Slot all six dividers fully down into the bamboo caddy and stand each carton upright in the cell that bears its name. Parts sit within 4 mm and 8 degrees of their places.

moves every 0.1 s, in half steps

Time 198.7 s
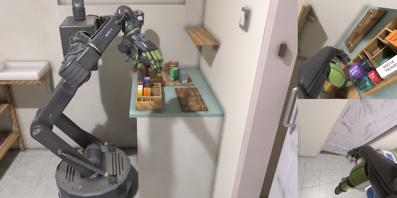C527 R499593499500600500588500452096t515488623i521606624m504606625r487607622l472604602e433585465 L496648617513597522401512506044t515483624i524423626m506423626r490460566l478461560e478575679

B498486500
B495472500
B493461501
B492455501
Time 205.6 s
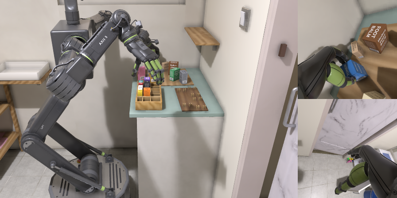C527 R499593470500600500588500452096t515488623i521606624m504606625r487607622l472604602e432585435 L507653699500600502437501423039t516483625i521429625m504429625r490460566l478461560e421578699

L506456481500498500500
L511432461500496500500e515474494
L514416446500492500500
L515414431500488500500
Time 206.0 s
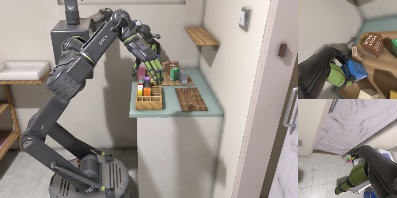C527 R499593470500600500588500452096t515488623i521606624m504606625r487607622l472604602e432585435 L510640692500600502439502420039t516483625i521429624m503429625r490460566l478461560e424574698

L512424420500486500500
L510440408500482500500
L504456400500478500500e568466466
L498474394499476502500e575468458
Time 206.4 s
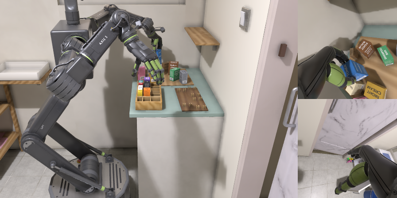C527 R499593470500600500588500452096t515488623i521606624m504606625r487607622l472604602e432585435 L512627672500600502451502413039t516483625i521429624m503429625r490460566l478461560e436567693

L494488392499474502500e580472449
L490498391500472500500e583482441
L490502391502472501500e584486433
L488504391499472502500e579472421
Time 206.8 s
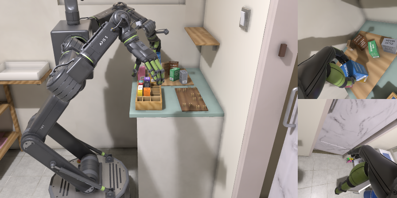C527 R499593470500600500588500452096t515488623i521606624m504606625r487607622l472604602e433586435 L510627649500600503469503405039t516483625i521429624m503429625r490460566l478461560e453563680

L488504391500472500500e574456407
L488504392500472500500e566456398
L489506399500476500500e556472403
L489510418500482500500e541486421
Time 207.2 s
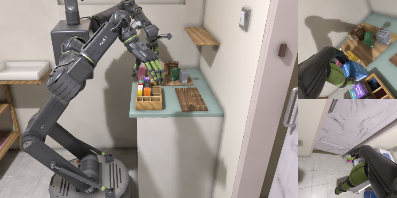C527 R499593469500600500588500452096t515488623i521606624m504606625r487607622l472604602e433586435 L508628625500600504489504401039t516483625i521429624m503429625r490460566l478461560e467555659

L491512444498488499500e527494444
L494506475e511496472
hold
L497498503
